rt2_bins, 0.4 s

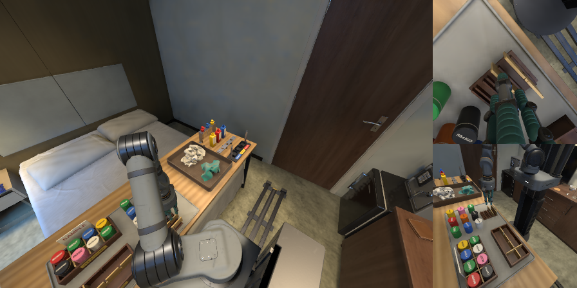R 400 -34 108, 0 0 -100, -100 -1 0, 29. Base. Camera -8 101 913, 46 -61 -65, -79 -61 0

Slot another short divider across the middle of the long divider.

0 128 128 125 128 129 126 197 128 128 128
